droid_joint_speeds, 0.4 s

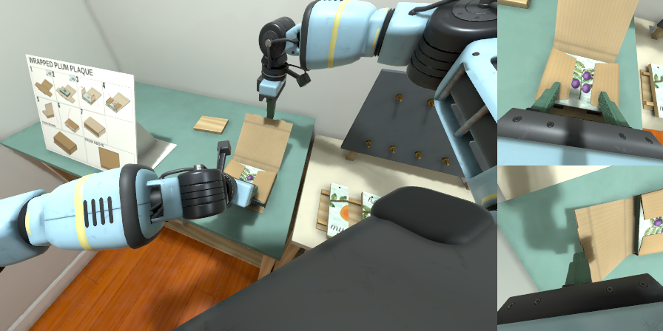R joints 142 38 -120 74 -71 81 -12, 613 -316 961, 3 -3 -100, -67 75 -4, 0. L joints 111 9 -95 110 44 -64 63, 454 -135 882, 44 -49 -75, -75 -66 0, 73. Torso joints 380. Base. Head -26 49. Camera 193 -33 1280, 59 -29 -75, -44 -90 0

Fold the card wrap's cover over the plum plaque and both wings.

[-0.14, -0.02, 0.01, -0.15, -0.04, -0.07, -0.11, 1.00, 0.02, 0.02, 0.02, 0.02, 0.01, 0.00, -0.01, 0.30, 0.000, 0.000, 0.000, 0.000, 0.00, 0.00]
